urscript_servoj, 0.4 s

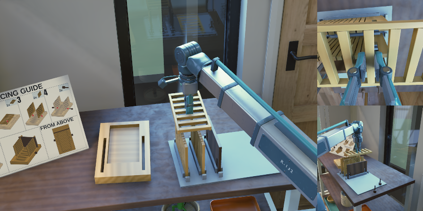R joints 62 103 144 90 0 -103 -63, 364 -600 206, 0 0 -100, 0 -100 0, 13. Torso joints 649. Base. Camera 591 770 1208, -7 -81 -58, -99 12 -4
servoj([1.0883, 1.7950, 0.144, 0.090, -0.0021, -1.7968, -1.0915])
rq_move(220)
set_torso([0.649])
set_base([0.000, 0.000, 0.0000])

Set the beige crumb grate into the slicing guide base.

servoj([0.9625, 1.7560, 0.188, 0.135, 0.0036, -1.7586, -0.9349])
rq_move(255)
set_base([0.000, 0.000, 0.0001])
